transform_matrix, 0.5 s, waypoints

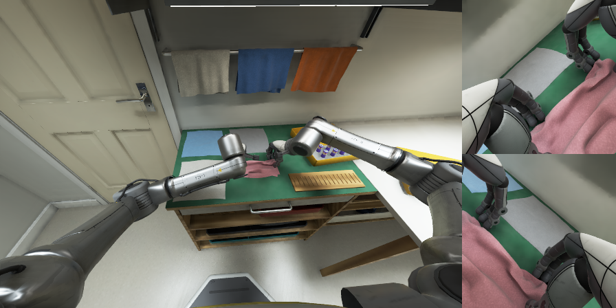R 609 -235 16, -1 4 -100, 98 21 0, 33, tips 15 27 134, 24 75 134, 6 78 134, -11 74 132. L 605 -82 16, -1 -4 -100, -96 26 0, 48, tips 13 -18 134, 25 -83 135, 7 -83 135, -12 -83 132. Base. Head -4 45. Camera 136 -7 564, 70 -4 -71, -6 -100 0
right matrix: -0.210 0.978 -0.008 0.609 0.977 0.210 0.036 -0.235 0.037 0.000 -0.999 0.016; gripper: 0.033; thumb: 0.015 0.027 0.134; index: 0.024 0.075 0.134; middle: 0.006 0.078 0.134; ring: -0.011 0.074 0.132
left matrix: -0.263 -0.965 -0.005 0.605 -0.964 0.263 -0.037 -0.082 0.037 -0.005 -0.999 0.016; gripper: 0.048; thumb: 0.013 -0.018 0.134; index: 0.025 -0.083 0.135; middle: 0.007 -0.083 0.135; ring: -0.012 -0.083 0.132
base: 0.000 0.000 0.000
head: -0.064 0.792

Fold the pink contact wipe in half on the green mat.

right matrix: -0.210 0.978 -0.007 0.619 0.977 0.210 0.036 -0.244 0.037 0.001 -0.999 0.016; gripper: 0.034; thumb: 0.014 0.025 0.134; index: 0.025 0.073 0.135; middle: 0.006 0.076 0.135; ring: -0.011 0.070 0.132
left matrix: -0.262 -0.965 -0.003 0.610 -0.964 0.262 -0.038 -0.082 0.037 -0.007 -0.999 0.016; gripper: 0.047; thumb: 0.014 -0.019 0.134; middle: 0.006 -0.083 0.135
